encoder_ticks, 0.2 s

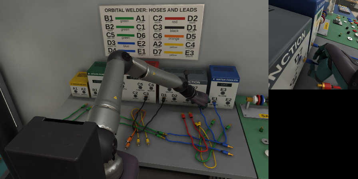R joints -3 73 -47 72 33 15 65, 682 -334 42, 44 0 -90, 0 -100 0, 7, tips 18 32 106, 18 63 108, 7 43 74, -10 41 66, -22 39 59. Torso joints 687. Base. Camera -348 -221 761, 83 20 -53, 21 -98 -5
2020,2874,1516,2866,2427,2219,2792,7,18,32,106,18,63,108,7,43,74,-10,41,66,-22,39,59,687,0,0,2048

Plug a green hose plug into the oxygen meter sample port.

1996,2798,1525,2962,2416,2193,2759,7,18,32,106,18,63,108,7,43,74,-10,41,67,-21,39,59,687,0,0,2048
